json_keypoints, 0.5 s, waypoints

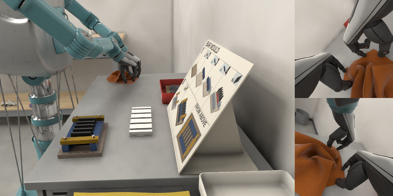R 412 141 17, 0 0 -100, 86 52 0, 17, tips 15 25 124, 16 69 125, 6 43 74. L 430 242 16, -1 0 -100, -99 14 1, 17, tips 15 -24 125, 15 -69 125, 6 -43 74. Base. Camera 508 -1170 383, 0 94 -34, 100 -1 -3
{"right": {"points": [411.8, 141.8, 136.7, 396.5, 132.0, 16.6, 427.7, 150.9, 16.7], "thumb": [15.0, 24.6, 124.2], "index": [15.5, 69.0, 125.5], "middle": [6.3, 43.3, 74.3]}, "left": {"points": [430.6, 242.5, 136.0, 411.5, 245.0, 16.1, 448.4, 239.9, 15.9], "thumb": [14.9, -24.0, 124.6], "index": [15.2, -69.2, 125.2], "middle": [6.2, -43.3, 74.0]}, "base": [0.0, 0.0, 0.000]}

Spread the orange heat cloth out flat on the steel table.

{"right": {"points": [411.9, 141.9, 130.3, 396.4, 132.0, 10.3, 428.1, 151.2, 10.3], "thumb": [15.2, 25.2, 124.4], "index": [14.5, 69.7, 125.4], "middle": [6.3, 43.4, 74.7]}, "left": {"points": [430.7, 242.4, 133.4, 411.5, 244.9, 13.5, 448.5, 239.7, 13.3], "thumb": [14.9, -24.7, 124.0], "index": [15.2, -69.2, 125.1], "middle": [6.0, -43.3, 73.2]}, "base": [0.1, 0.0, 0.000]}
